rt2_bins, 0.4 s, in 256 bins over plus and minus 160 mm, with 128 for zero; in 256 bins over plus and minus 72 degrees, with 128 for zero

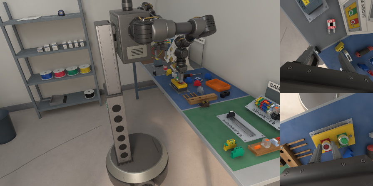R 396 -28 82, 0 0 -100, 10 99 0, 29. L 380 335 156, 0 0 -100, 72 -70 0, 80. Base. Camera -192 -1201 698, 19 86 -48, 96 -26 -8

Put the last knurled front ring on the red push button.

0 128 128 124 127 128 96 252 128 128 128 128 128 128 69 128 128 128
